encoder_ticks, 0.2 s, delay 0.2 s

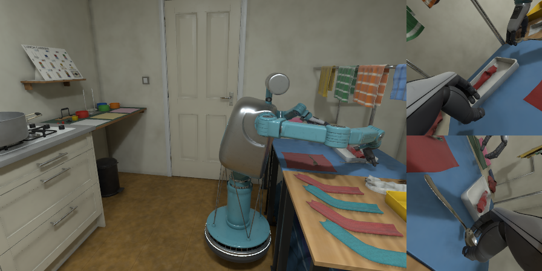R joints 107 30 -96 72 106 -43 -57, 700 -108 837, 41 -4 -91, 10 99 0, 34, tips 15 23 124, 21 72 126, 4 70 125. L joints 71 54 -47 140 38 -93 62, 520 202 892, 24 -2 -97, -97 6 -24, 21, tips 15 -29 124, 21 -64 126, 4 -65 125. Torso joints 149. Base. Camera 3 -1363 1322, -18 94 -29, 98 18 0
3269,2394,953,2871,3256,1560,1398,34,15,23,124,21,72,126,4,70,125,2857,2662,1509,3643,2481,991,2758,21,15,-29,124,21,-64,126,4,-65,125,149,0,0,2048

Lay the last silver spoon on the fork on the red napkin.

3375,2479,818,3157,2975,1650,1880,19,16,33,122,21,65,124,4,68,124,2857,2662,1509,3644,2481,990,2758,21,15,-29,124,22,-64,125,4,-65,125,149,0,0,2048
